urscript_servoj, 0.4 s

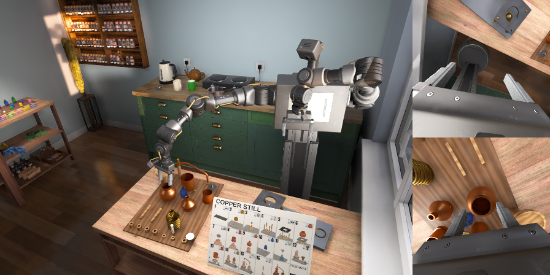R joints 95 66 -124 51 -59 18 -75, 479 -734 132, 13 -6 -99, -40 -92 0, 66. L joints 127 -8 -88 115 -69 31 -140, 311 -62 385, 0 0 -100, 0 -100 0, 110. Torso joints 784. Base. Camera 1532 -152 1079, -82 -25 -51, -25 96 -7
servoj([1.6518, 1.1507, -2.1682, 0.8986, -1.0249, 0.3073, -1.3055]) # right
rq_move(102) # right
servoj([2.2241, -0.1431, -1.5390, 2.0024, -1.2021, 0.5480, -2.4513]) # left
rq_move(0) # left
set_torso([0.784])
set_base([0.000, 0.000, 0.0000])

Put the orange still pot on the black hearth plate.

servoj([1.5971, 1.1392, -2.1597, 0.8814, -0.9811, 0.3188, -1.2917]) # right
servoj([2.2241, -0.1438, -1.5396, 2.0009, -1.2021, 0.5483, -2.4523]) # left
set_base([0.000, 0.000, 0.0004])
